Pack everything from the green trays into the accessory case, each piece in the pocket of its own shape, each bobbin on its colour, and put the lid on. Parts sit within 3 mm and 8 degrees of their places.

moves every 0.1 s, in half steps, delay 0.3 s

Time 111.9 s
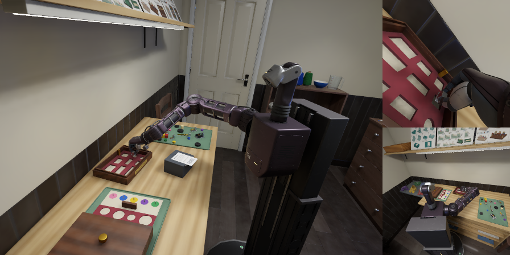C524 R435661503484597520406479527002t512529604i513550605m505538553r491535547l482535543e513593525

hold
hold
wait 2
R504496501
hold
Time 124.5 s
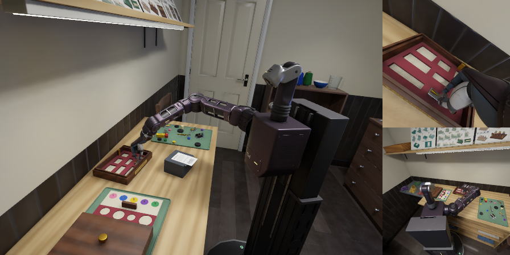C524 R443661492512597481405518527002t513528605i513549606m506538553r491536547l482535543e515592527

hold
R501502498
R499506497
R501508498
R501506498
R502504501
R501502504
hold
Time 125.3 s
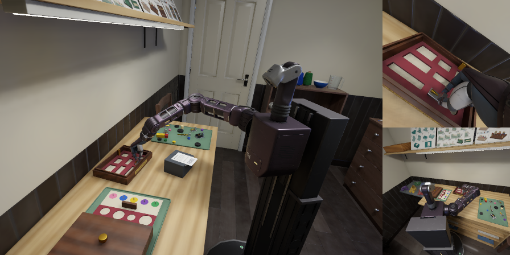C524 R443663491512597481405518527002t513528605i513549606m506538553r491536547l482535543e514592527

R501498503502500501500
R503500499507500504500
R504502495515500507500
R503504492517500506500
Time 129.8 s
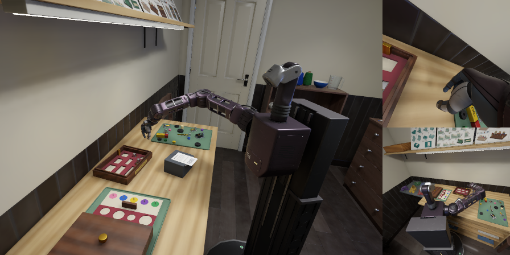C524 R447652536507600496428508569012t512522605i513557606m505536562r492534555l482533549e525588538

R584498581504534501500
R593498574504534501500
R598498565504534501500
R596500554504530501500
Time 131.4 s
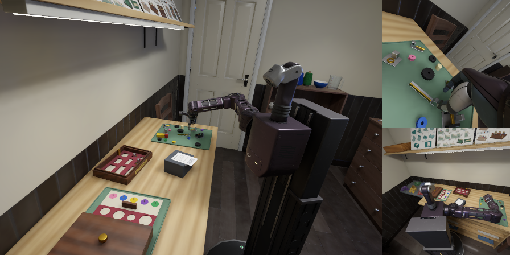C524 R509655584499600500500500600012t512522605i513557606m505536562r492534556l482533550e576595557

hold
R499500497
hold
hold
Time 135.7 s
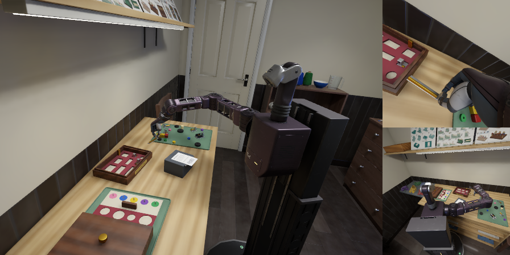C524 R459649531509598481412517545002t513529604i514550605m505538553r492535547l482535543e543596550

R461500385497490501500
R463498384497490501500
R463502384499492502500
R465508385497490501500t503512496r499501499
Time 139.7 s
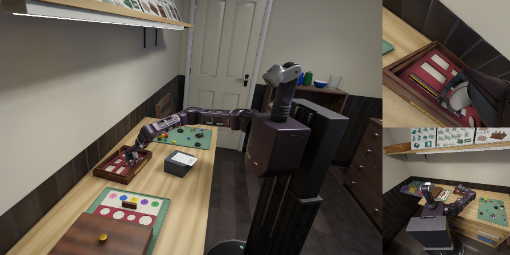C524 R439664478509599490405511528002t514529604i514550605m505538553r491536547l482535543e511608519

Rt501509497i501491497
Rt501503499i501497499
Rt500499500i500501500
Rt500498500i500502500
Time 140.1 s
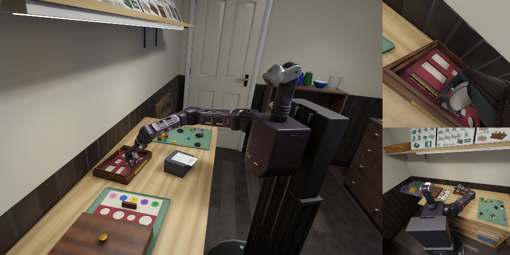C524 R439664478510599492405511528002t513529604i513549604m505538553r491536547l482535543e510608518

hold
R503496499
R503492499
R501486498
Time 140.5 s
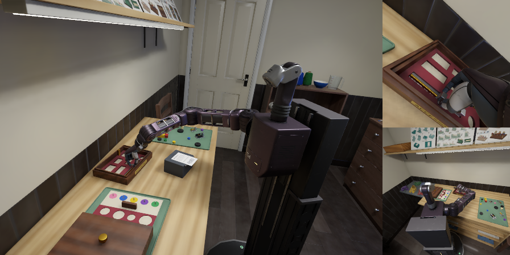C524 R439664478510599492405511528005t513527604i513552605m505538553r491536547l482535543e510608518

R503480499
R505466504502502501500
R511452512502506501500t500498500i500502500m500500501r500500501l500500501
R527448539502512501500t500497500i500503500m500499504r500499503l500498502
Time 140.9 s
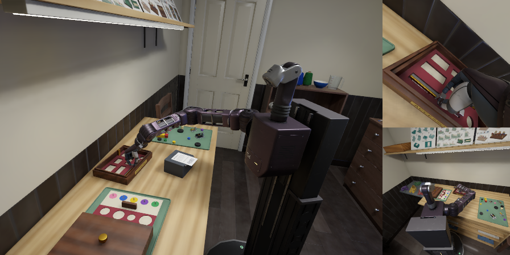C524 R439663478510599492405511528006t513527604i513552605m505538553r491536547l482535543e510608518

R544454570502516501500t499496501i499504501m500499503l501497503e540464564
R558470591502518501500m500499506r500498505l500499503e554464577
R563484600502518501500r500500504l500500502e564472579
R567496601502518501500t500499500r500500503l500500502
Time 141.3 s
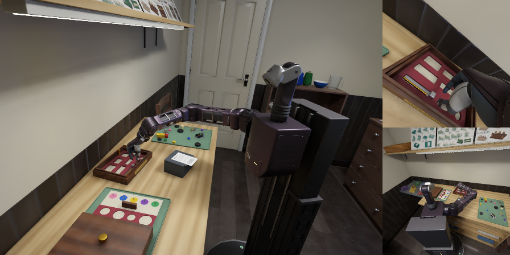C524 R442654483509599493406511533008t513525604i513554605m505537555r491535549l481534544e511604521

R565498600504518501500m500501503r500500503
R565500600504518501500m500500502r500500502l501500501
R563498600502516501500m500500502l501500501
R563498600503516499500r500500501l501500501
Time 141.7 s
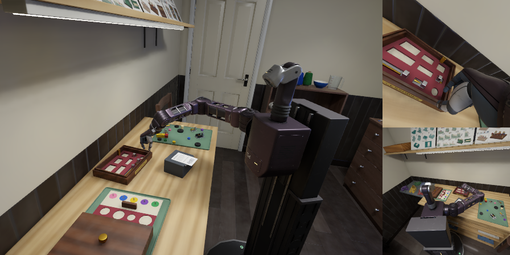C524 R454652502506600493411509544011t513522605i513557606m505536560r491535553l481533547e523599536

R563498600503516499500l500500501
R564500598502516501500l500500501
R563498600502516501500l500500501
R563498600504518501500
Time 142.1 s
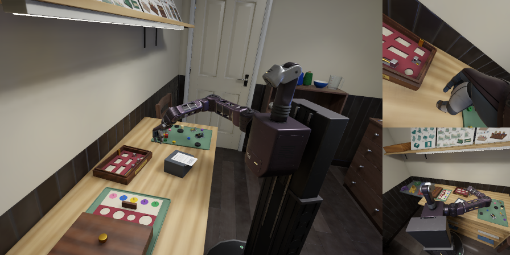C524 R467651522505600494416507554012t513522604i513557606m505536562r491534555l482533549e540597548

R561498599504518501500
R563500600504516499500
R563500600503516499500
R563498600502516501500
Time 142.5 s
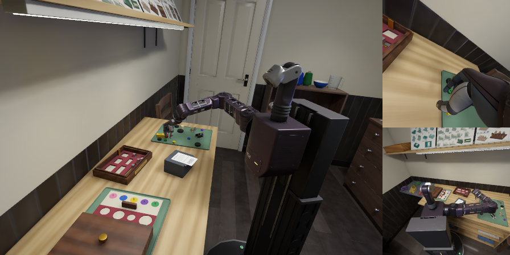C524 R479651542503600495423506564012t513522604i513557606m505536562r491534555l482533550e556594555

R561498599502518501500
R563498600504518501500
R563498600504516501500e553496499
R563498600504516501500
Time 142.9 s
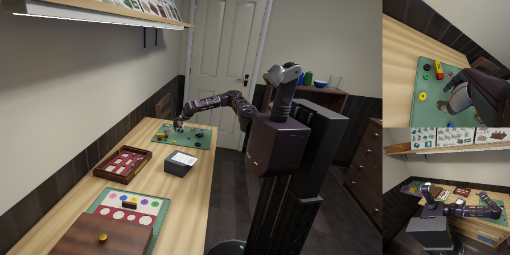C524 R492651562503600496431505572012t513522604i513557606m505536562r491534555l482533550e571591557

R561498599502516501500
R561500599504518501500
R560500596504518501500
R558504596504518501500
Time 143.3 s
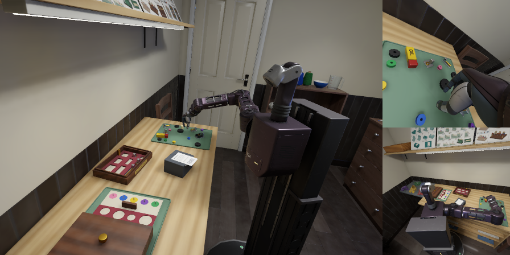C524 R504651583502600498439503580012t513522604i513557606m505536562r491534555l482533550e583589557

R555508588504518501500
R541516565504514501500
R525520538502508501500
R509516516502504501500
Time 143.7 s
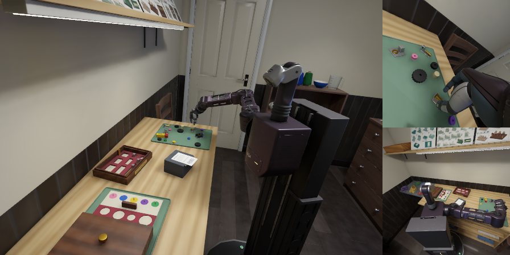C524 R516652602501600499450501586012t513522604i513557606m505536562r491534555l482533550e588588556

R503510505
R499504497
R499504496
hold
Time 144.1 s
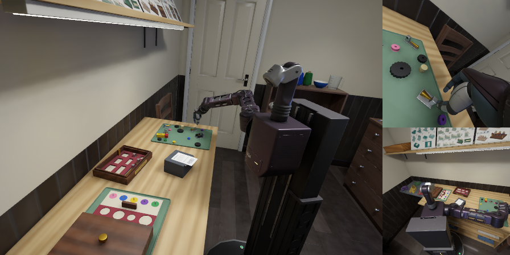C524 R521655610500600500454500589012t513522604i513557606m505536562r491534555l482533550e587589556

R499500497
hold
hold
hold
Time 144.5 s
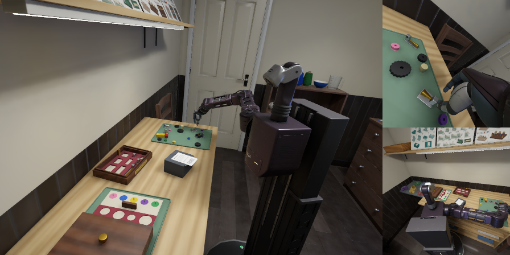C524 R521656610500600500455500589012t513522604i513557606m505536562r491534555l482533550e587589556

hold
hold
R496500494
hold
hold
R499498497
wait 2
R501518498
R501536498t500501500i500499500
R499542497t501505499i501494499
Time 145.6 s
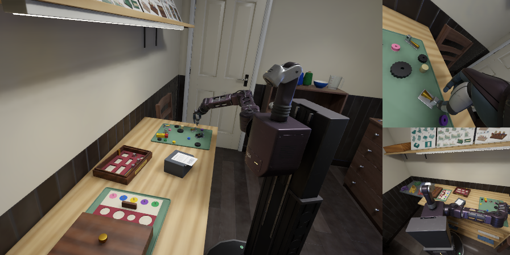C524 R521656610500600500455500589012t513522604i513557606m505536562r491534555l482533550e587589556

R499536497t500503500i500497500e489520502
R499522496t500504499i500495499e493516502
Rt500498500i500501500e493508502
R501500498t500500501i500501500
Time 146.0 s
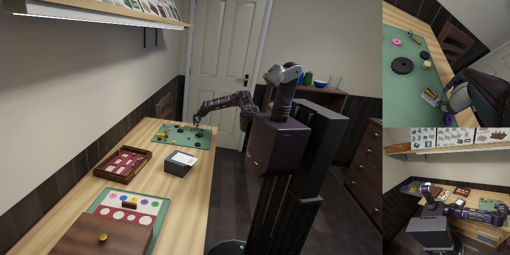C524 R521662610500600500455500589010t513523604i513555605m505536562r491534555l482533550e585590556

Rt499502501i500497501
Rt500503500
Rt500506500i501495500
Rt500506500i501493500
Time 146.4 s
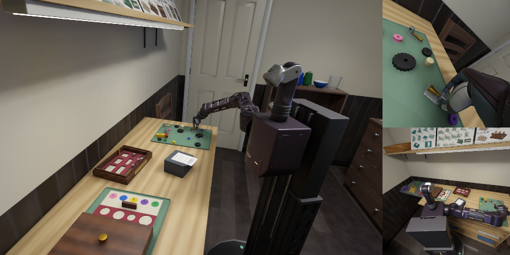C524 R521665610500600500454500589007t513525604i513553605m505536562r491534555l482533550e584592557

Rt500504499i501494498
Rt501508497i502490496m500500499r500500499l501500499
Rt501512495i502486494m500500497r500500497l501500498
Ri502488495
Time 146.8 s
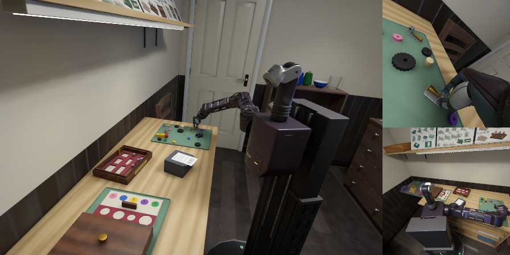C524 R521665610500600500455500589003t513528605i513550607m505536562r491534555l482533550e584592557

R497494495t501514496i501488496m500500497l501500498
R497474495500498500500m500500497r500500498l500500498
R493450489499494502500t502513496r500500498
R475434468499488504500i502487495m500500497r500500498l500500498
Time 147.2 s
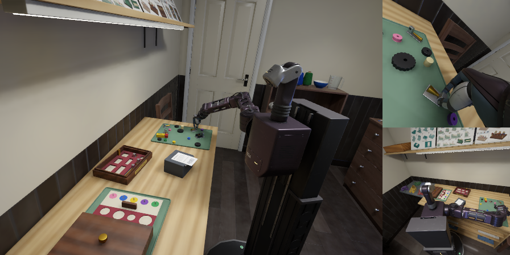C524 R521665610500600500455500589002t512528604i513548605m505536560r491534553l482533548e584592557

R454432442501482504500
R434452421501480504500m500500497r500500498l500501498
R423474410500482506500
R418492407498482506500
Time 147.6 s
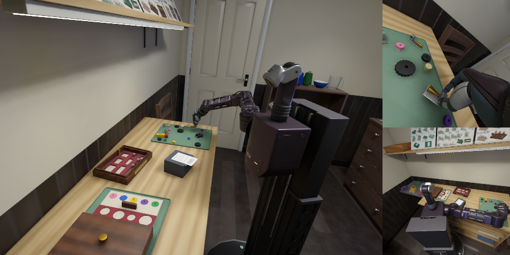C524 R519657608499600500451499587002t512528605i513549606m505537557r492534551l482533546e587590556

R418498405498482506500m500501499r500501498l500501499e460516505
R421498403501484504500
R421498403501484504500
R418500405500484506500
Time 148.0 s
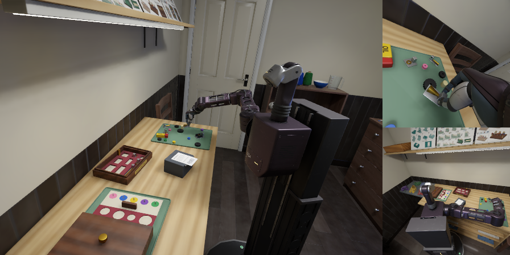C524 R505650592495600500440497580002t513528605i513548606m505537554r492534549l482534544e585588556

R418500405498482506500
R420500405498484506500
R420500405499484504500
R419498403500484506500
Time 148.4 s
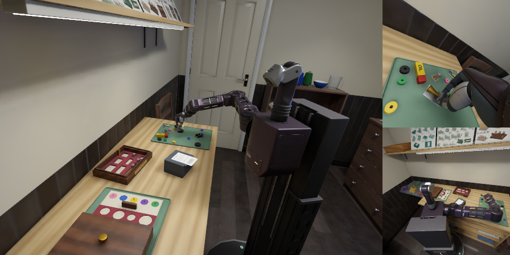C524 R489650573492600499432495573002t513528605i513548606m505538553r492535548l482535543e575591557

R420500405500484506500
R420498405500482506500
R420500405501484504500
R420498405501484504500
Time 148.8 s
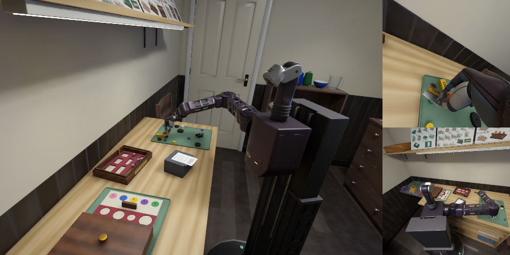C524 R473650555489599497424493565002t513528605i513548606m505538553r492535548l482535543e561593556

R423500404500484506500
R422498406500484506500
R422500406500484506500e420512450
R422498406500484506500e422510444
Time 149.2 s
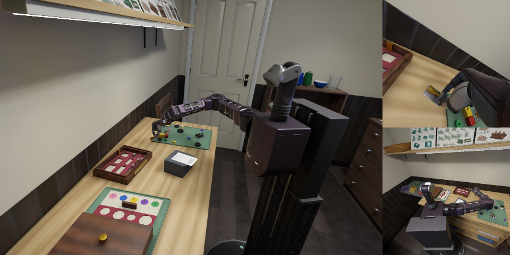C524 R457651536486599496418491556002t513528605i513548606m505538553r492535548l482535543e544597550

R422498406500482506500e424510438
R422500406500482506500e428510433
R423504409500482506500
R426516412500482506500
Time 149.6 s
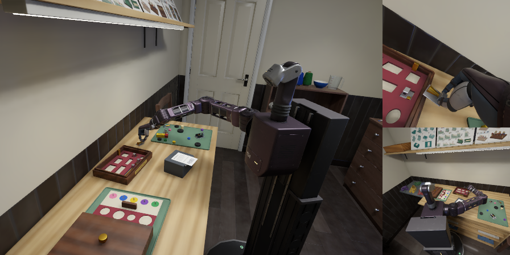C524 R441651518483598494413488547002t513528605i513548606m505538553r492535548l482535543e529599541

R436528421500482506500
R459538448500488506500
R483538475501494504500
R497528495
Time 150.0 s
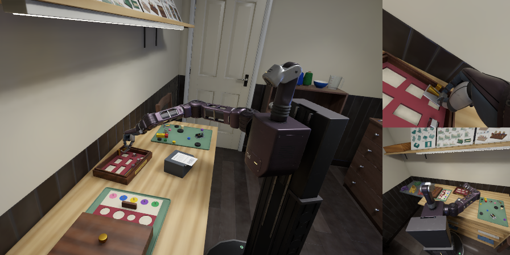C524 R425652500481598492408485536002t513528605i513548606m505538553r492535548l482535543e515602527

R502514501499498502500
R502506501
R503504499
hold
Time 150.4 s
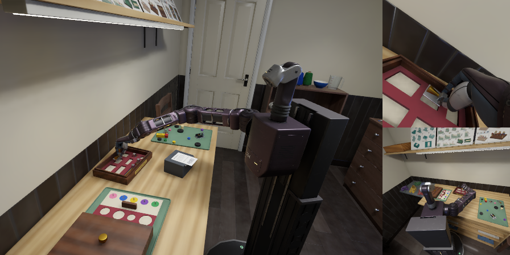C524 R419659493479597491406483530002t513528605i513548606m505538553r492535548l482535543e510606519

hold
hold
hold
hold
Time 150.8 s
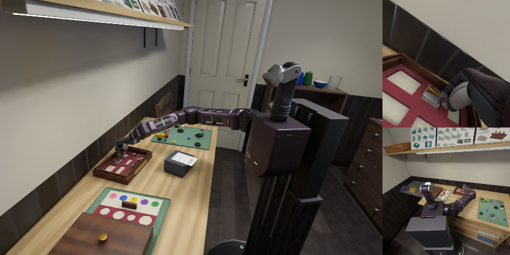C524 R419661493479597490406482530002t513528605i513548606m505538553r492535548l482535543e510607519

hold
hold
R506498502
hold
hold
R503496499
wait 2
R503502499
